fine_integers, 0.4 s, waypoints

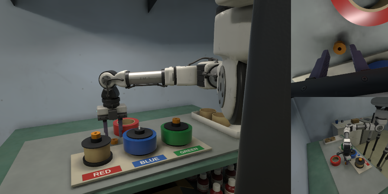R 767 75 845, 1 0 -100, -19 -98 0, 44. Base. Camera 87 255 1140, 88 -42 -21, -44 -90 -4
76719,7531,84494,-31271,2988,-89,4375,0,0,0

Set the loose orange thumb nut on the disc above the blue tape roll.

76733,7472,82393,-31271,2995,-108,4375,3,24,1
